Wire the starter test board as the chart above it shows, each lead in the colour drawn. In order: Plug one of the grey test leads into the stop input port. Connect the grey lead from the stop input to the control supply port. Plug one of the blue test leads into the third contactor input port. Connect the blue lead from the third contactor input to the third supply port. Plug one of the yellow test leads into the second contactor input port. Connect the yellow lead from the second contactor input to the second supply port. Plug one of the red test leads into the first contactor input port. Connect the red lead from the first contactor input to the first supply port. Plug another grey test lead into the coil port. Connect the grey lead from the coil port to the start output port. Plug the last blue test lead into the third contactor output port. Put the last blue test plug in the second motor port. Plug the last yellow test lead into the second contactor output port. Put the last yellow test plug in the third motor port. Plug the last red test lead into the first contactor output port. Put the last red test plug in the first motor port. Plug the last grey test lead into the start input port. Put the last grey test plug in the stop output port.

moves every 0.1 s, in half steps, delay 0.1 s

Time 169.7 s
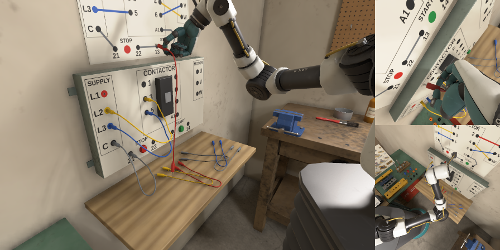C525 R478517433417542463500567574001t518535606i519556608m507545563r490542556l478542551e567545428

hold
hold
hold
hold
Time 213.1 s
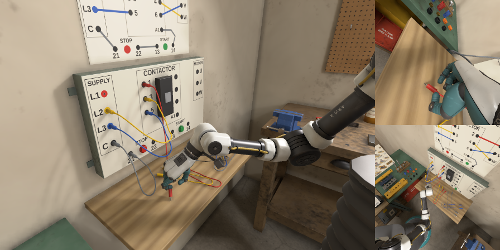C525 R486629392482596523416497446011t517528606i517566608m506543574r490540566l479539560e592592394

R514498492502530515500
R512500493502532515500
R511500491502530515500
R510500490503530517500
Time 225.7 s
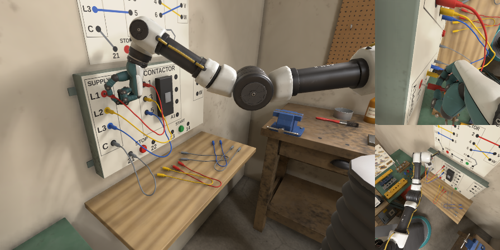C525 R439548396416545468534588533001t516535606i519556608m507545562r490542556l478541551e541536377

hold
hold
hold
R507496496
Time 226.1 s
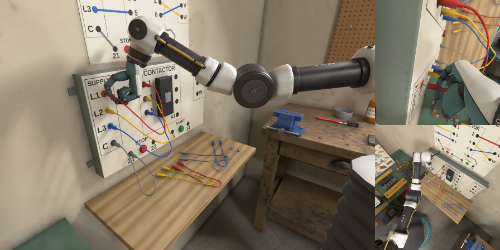C525 R439548396416545468534588533001t516535605i519556608m507545562r490542556l478541551e540535377

R512496493
hold
R508496493
hold
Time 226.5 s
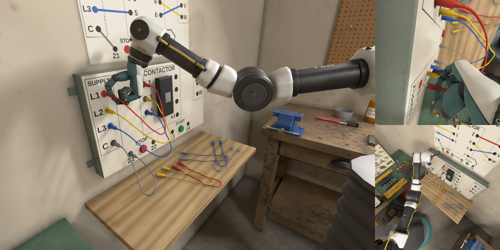C525 R440548396416544468534588533001t516535606i519556608m507545562r490542556l478541551e541537377

hold
hold
R500496500
R498498501499500498500
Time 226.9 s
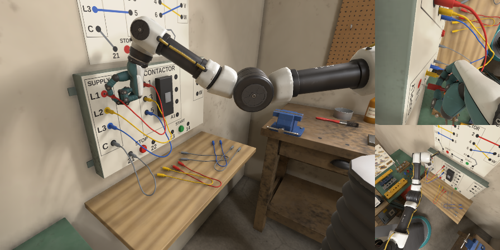C525 R440548396416545468534588533001t516535606i519556608m507545562r490542556l478541551e541537377

R497498502
R498496504
R499494503
hold
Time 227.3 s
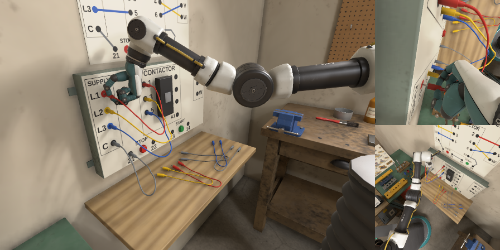C525 R438548397417545468535588532001t516535606i519556608m507545562r490542556l478541551e540534377

hold
hold
R503490501
R502488503
R501488506
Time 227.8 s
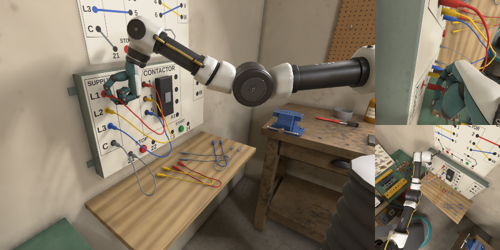C525 R438548397417545468535588532001t516535606i519556608m507545562r490542556l478541551e540533377

R497492506
R495494507
R492494507
hold
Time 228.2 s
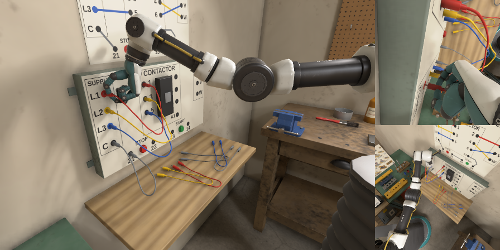C525 R438547398417545468536588532001t516535606i519556608m507545562r490542556l478541551e540530377

hold
hold
hold
hold
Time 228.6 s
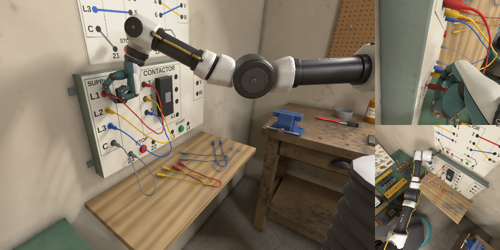C525 R437547398417545468536588532001t516535605i519556608m507545562r490542556l478541551e540529377

hold
Rt504513493i503486492m500500501l500500501
R503492501t503507497i501494496m500499505r500498502
R504492500t502499500i500502499m500499506r500499505l501498505
R507494496t501497501i499505500m500498508r500499509l501498508
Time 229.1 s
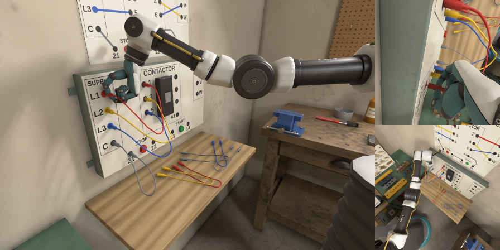C525 R437547398417545468535588532001t516535606i518558608m507544566r490541557l478541552e540529377

R512498489t501496501i499505500m500500504
R517502477m500500502
R513500479i500501500m500500502
Rt500501500m500500502
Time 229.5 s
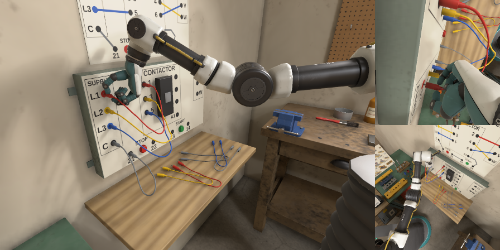C525 R438548397417545468535588532007t517531606i518563608m507544571r490541565l479539559e540534377

R504496495t500501500i500499500m500500502
Rt500505500i500495500m500500502
hold
Ri501495500
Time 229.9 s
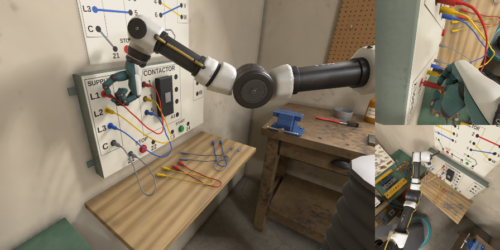C525 R439548395417545468535588532003t517534607i518560608m507543574r490541566l479539559e540535377

Ri500499500
Rt500501500
Rt501499499i501496498
Rt501503497i502493496m500500497r500500498l500500498
Ri501493496r500500497
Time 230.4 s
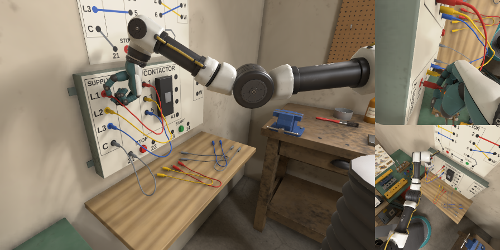C525 R439548395417545468535588532000t517536607i518558608m507543574r490541566l479539559e540535376

Rt500504498m500500497l501500497
R499496503t501505498i501494498m500500497r500500497
R496496505t501504499i501495499m500500497r500500497l501501498
R492496509t501504498i501495498m500500497l500500498
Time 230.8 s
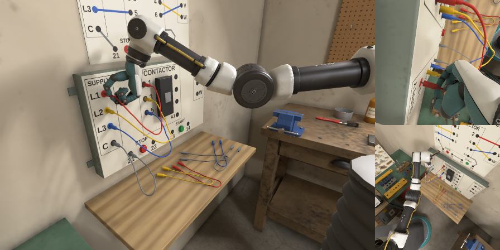C525 R439548395417545468535588532000t517537605i519555606m507543570r490541562l479539556e540534376

R488496511t501506497i501493497m500500497r500500497l500500498
R485496513t501507497i501492496m500500497l500500498
R484496516t502508497i502491496m500500497r500501497l500501498
R488496511t502509496i502490495l500501498
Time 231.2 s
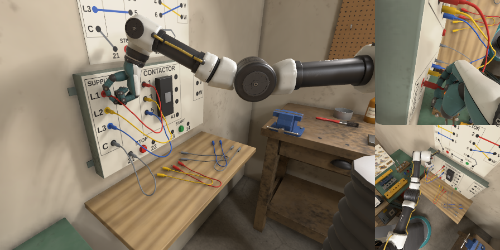C525 R437548396417545468535588532000t517537605i519555607m507543566r490541559l479540554e540530376

Rt503510495i502488494m500501498
Rr499501499l500501499
Rm500501499r499501499l500501499
Rm500501499
